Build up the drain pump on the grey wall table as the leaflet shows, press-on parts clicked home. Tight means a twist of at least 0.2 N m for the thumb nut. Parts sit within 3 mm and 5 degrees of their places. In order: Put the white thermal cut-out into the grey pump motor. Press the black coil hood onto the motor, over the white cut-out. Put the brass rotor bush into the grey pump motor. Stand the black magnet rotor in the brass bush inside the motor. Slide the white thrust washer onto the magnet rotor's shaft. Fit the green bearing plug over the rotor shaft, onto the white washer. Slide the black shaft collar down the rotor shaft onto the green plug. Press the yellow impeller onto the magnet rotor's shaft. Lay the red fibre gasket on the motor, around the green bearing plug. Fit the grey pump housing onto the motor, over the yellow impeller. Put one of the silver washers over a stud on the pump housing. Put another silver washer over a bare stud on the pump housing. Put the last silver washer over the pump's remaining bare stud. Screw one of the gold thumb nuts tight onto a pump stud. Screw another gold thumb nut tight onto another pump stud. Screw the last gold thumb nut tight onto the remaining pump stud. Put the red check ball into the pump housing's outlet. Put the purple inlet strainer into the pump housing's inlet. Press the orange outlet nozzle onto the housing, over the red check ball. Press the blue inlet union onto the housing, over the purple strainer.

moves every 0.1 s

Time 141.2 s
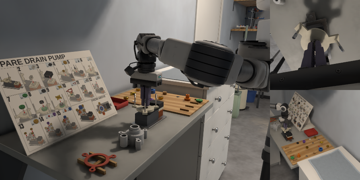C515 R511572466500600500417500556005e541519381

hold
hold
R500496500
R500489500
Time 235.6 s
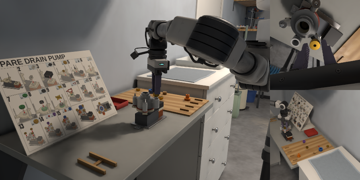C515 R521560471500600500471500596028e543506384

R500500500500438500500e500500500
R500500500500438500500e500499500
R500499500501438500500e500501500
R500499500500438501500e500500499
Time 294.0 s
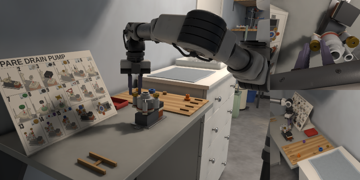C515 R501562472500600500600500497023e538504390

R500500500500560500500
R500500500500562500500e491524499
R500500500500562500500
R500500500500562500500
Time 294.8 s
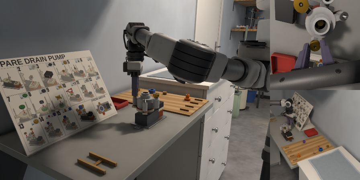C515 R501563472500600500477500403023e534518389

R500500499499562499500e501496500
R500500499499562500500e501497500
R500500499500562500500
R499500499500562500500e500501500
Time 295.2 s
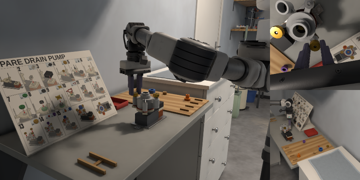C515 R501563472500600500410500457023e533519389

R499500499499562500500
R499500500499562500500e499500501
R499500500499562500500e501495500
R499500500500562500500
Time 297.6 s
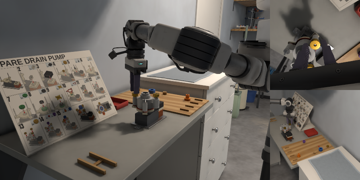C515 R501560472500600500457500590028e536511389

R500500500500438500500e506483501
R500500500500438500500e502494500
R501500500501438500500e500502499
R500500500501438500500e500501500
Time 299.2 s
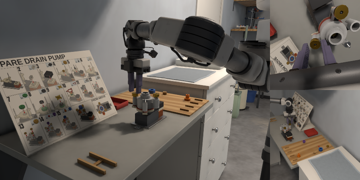C515 R501560472500600500578500437028e538505390

R500504500500438500500e500500499
R500508500500442500500e502495500
R500506499500463500500
R500502500500485500500
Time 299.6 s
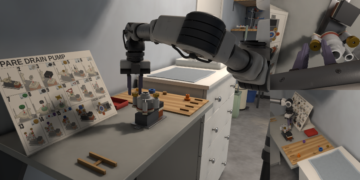C515 R501563472500600500600500508028e538504390

R500500500
hold
R500500500500501500486
hold
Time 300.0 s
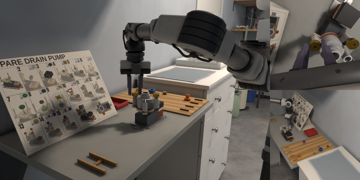C515 R501563472500600500599500511028e538503390

hold
hold
hold
hold
R500500500500504500500
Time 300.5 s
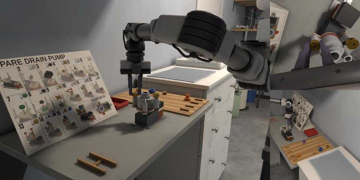C515 R501563472500600500599500510023e538503390

R500499500500523500500
R500499500500544500500
R500499500500555500500
R499499500500557500500e493521498
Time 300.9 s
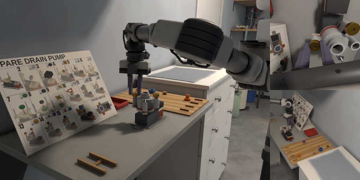C515 R501563472500600500595500469023e537508389

R499499500500558500500
R499499500500558500500
R499499500500557500500
R499499500500557500500
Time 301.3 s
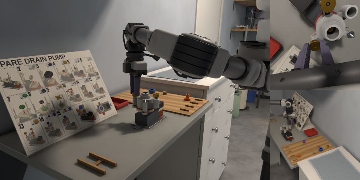C515 R501563472500600499532499405023e534516389

R499499500500558500500e497509500
R500499500500559500500e500501499
R500499500500559500500
R500499500500559500500e501497500
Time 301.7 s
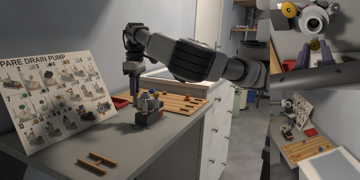C515 R501563473500600500452500412024e533519389

R500499499499558500500
R500499499499558500500e499504500
R500500499499559500500e501497500
R500500499499559500500
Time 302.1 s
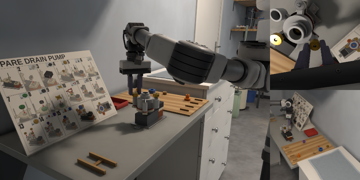C515 R501563473500600500406500467023e533519389

R499500499499559500500e499504499
R499500500500559500500e501497500
R499500500500558500500
R499500500500559500500e499504500
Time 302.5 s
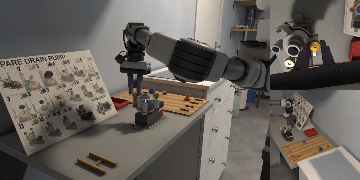C515 R501563472500600500417500556024e533519389

R499500501500559500500e500498501
R499500501500554500500e501495500
R500500501500536500500
hold
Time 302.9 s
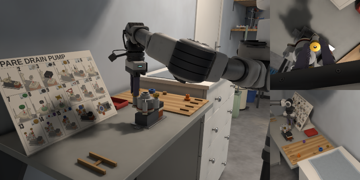C515 R501563472500600500474500597023e533519389

hold
hold
R500500500500514500500
R500500500500526500500
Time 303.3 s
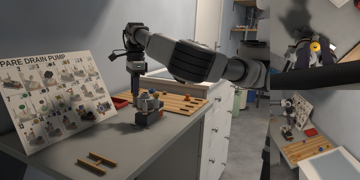C515 R501563472500600500482500598023e533519389

R500500500500521500500
R500500500500509501500
hold
R500500500500501500500
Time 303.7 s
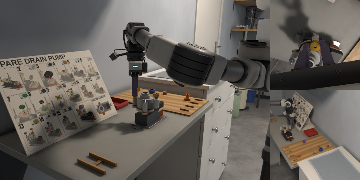C515 R501563472499600500500500600024e533521389

R500500500500501499510
R500500500500501500505
hold
hold
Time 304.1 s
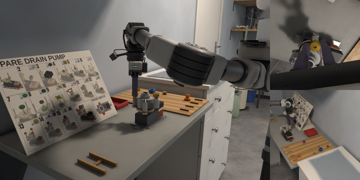C515 R501563472500600500501500600029e533521389

R500499500
R500492500e503487501
R500483502500500500508e505475503
R501473510500499500500e501471511
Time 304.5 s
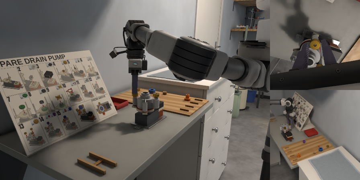C515 R501559473499600500501500600029e534516390

R502470523500497500500
R502480539500493500500
R502494551500489500500
R503504556500486499500
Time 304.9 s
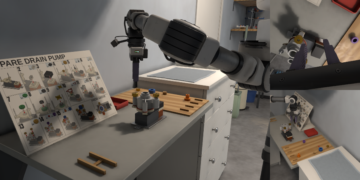C515 R502551487500600500492500600037e528507402

R503509557500485500500
R503511556500484500500
R503512557501484500500
R503512557501484500500
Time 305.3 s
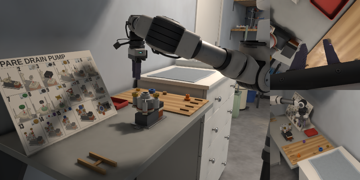C515 R503555511501600499469501595037e521505423

R503511557501484501500
R503511556501484501500
R502511557501485501500
R502512557500485500500
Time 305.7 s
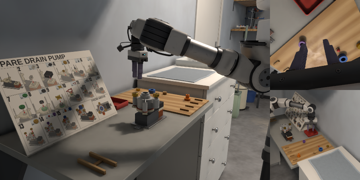C515 R504559532500600500451500587037e518506446

R503512557500484500500
R503512557501484500500
R502512557501484501500
R502515556501485501500
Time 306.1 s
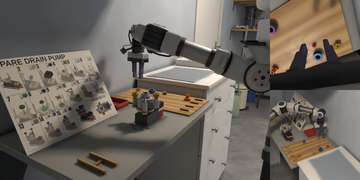C515 R505564559501600499430501572037e520510470

R502519554501486501500
R501526546501489500500
R501531536500492500500
R500529521
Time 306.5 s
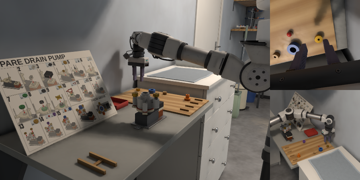C515 R506574578501600499419501559037e527518491

R500523508
R499513500501499501500
R499505500
hold
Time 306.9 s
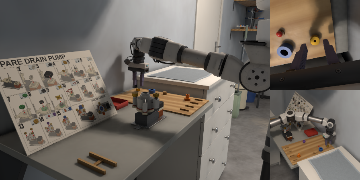C515 R506580580500600500418500558037e528521492

hold
R499507499
R499513499
R500516499
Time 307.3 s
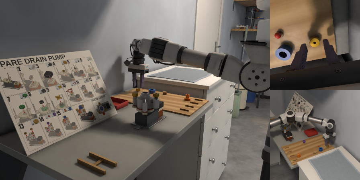C515 R506583580500600500418500558037e527522492

R500513500500501500478
R500507500
hold
hold
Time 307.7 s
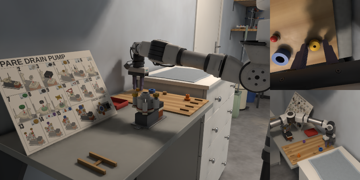C515 R506586580500600500419500559027e527524492

hold
hold
R500499500
R500492499500499500500
R500483497500498500500
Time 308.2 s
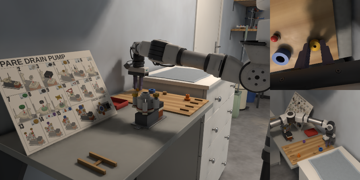C515 R506585580500600500419500558023e527523492

R500472488500494500500
R501465478500488500500
R500467467500480500500
R501474461500473500500e489473459
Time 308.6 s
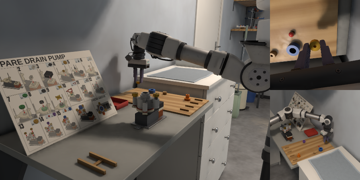C515 R506573572499600500410499544023e524515483

R501482459500470499500e490476458
R502486460500469499500e492481459
R502489460500469499500e491491460
R501491460500469499500e491497460
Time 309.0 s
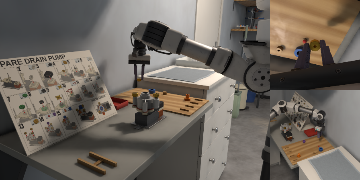C515 R507566555499600500400499501023e520507465

R501492460500468499500e491503460
R501492459500468500500e494501460
R501493459499469500500e499495460
R501492460500469499500e499499461
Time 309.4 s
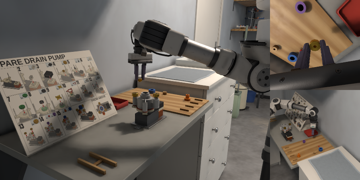C515 R507563538499600500410499457023e518506448

R501492460500469499500e501499460
R501492460500469500500e504496461
R502492460499469500500e503503462
R501491460500469499500e505503462
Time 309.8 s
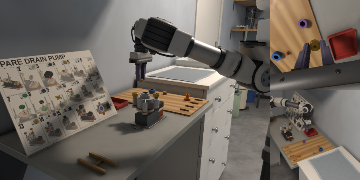C515 R508559521499600500438500422023e519506431

R500492460500469499500e510496462
R501492460500469500500e515488463
R502492460499469500500e512498465
R501492460500469500500e511506464
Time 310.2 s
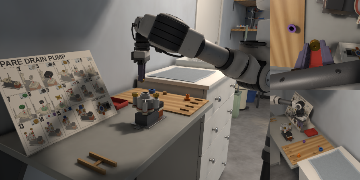C515 R509556504499600500479500402023e524504415

R501493460500469499500e515502464
R501492459500469499500e521493464
R501491460499469499500e524489466
R501492460499470500500e526488468
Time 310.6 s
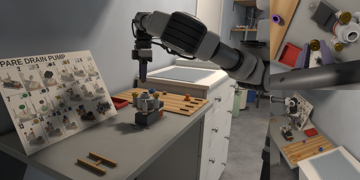C515 R509552487500600500524500403023e532503400

R501492460500470500500e523499468
R501492460500469500500e521508468
R501494457500469499500e525506468
R501497455500471499500e531500468
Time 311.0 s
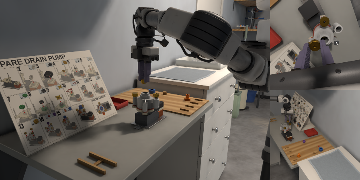C515 R509549470500600500563501423023e542504386

R502506456500477500500e532502469
R501516461499484500500e527507474
R500521476499491500500e516510483
R500519491
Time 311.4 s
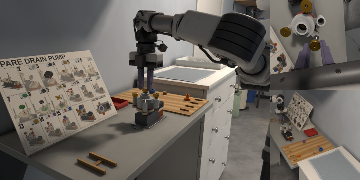C515 R510554455500600500581500441023e553506375

R500511499
R500504500
hold
hold
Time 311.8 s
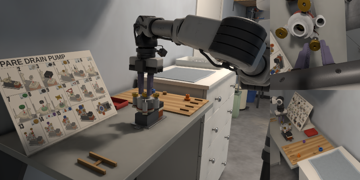C515 R510557454500600500581500442023e553507375

R500502500
R500505499
R500505499
R500504500
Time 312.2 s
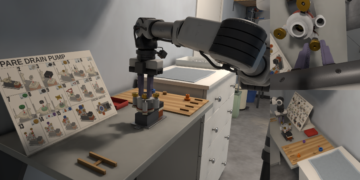C515 R510559454500600500581500442023e553508375

R501504500
R501503500500496499500
R500502500501477499500
R500502500501457500500
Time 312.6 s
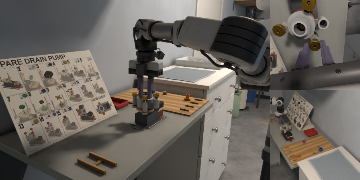C515 R510560454500600500592500461023e553507375

R500502500500447501500e509478504
R501502500500449500500
R500501500500467500500
hold
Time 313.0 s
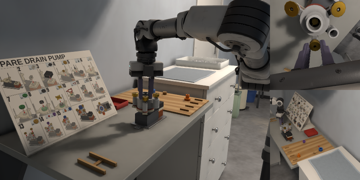C515 R510561454500600500598500518023e557499376

R500499500500498500500
hold
R500500500
R500502500
R500504500
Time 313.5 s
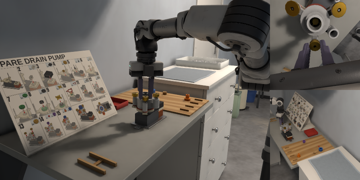C515 R510561454500600500598500518023e557499376

R500504500
R500503500500504500500
R500503500500525500500
R500503500500548500500
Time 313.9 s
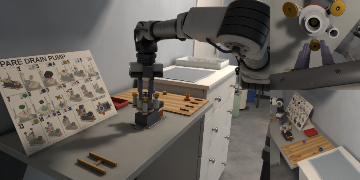C515 R510562454500600500599500513023e556500376

R500503500500560500500e488530495
R500503501500562500500
R500503501500562500500
R500503501500562500500
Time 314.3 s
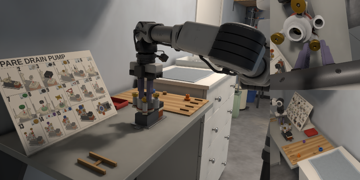C515 R510562454500600500568500427023e552511374

R500503501499562499500
R500502500499563499500
R500502500500563500500e497510500
R500502501500562500500
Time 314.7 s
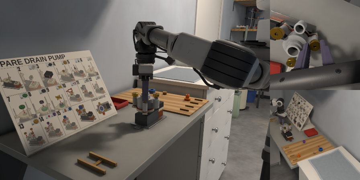C515 R510562454500600500486500401023e549518374

R500502501500562500500e500498501
R500502500500563499500
R500502500500563500500e501499500
R500502500499562500500e500500500
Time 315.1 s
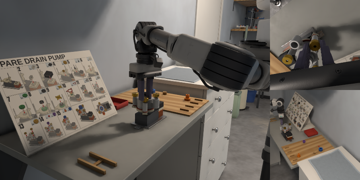C515 R510562454500600500414500449023e549519374

R500502500499562500500e500499500
R500502500499562499500e500500499
R500502500500562499500e501498500
R500502500500562500500e501498501
